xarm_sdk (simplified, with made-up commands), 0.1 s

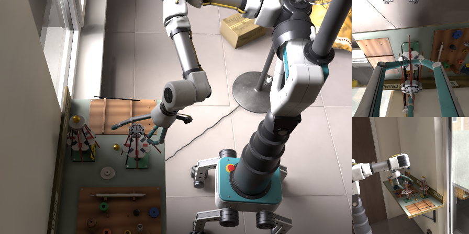R 473 110 165, 31 0 -95, 48 86 16, 81, tips 0 -7 200, 7 3 200, -108 63 186. Base. Camera 421 857 1493, -3 -53 -84, -100 -5 6
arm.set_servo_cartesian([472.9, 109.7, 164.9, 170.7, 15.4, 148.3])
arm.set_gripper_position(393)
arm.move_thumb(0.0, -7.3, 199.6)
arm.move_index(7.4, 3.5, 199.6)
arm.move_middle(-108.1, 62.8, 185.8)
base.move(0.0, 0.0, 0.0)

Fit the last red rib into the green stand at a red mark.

arm.set_servo_cartesian([473.6, 109.9, 163.1, 170.7, 15.4, 148.4])
arm.set_gripper_position(321)
arm.move_thumb(0.0, -2.9, 198.7)
arm.move_index(3.3, -3.2, 197.2)
arm.move_middle(-108.2, 62.9, 185.7)
base.move(-0.1, 0.0, 0.0)
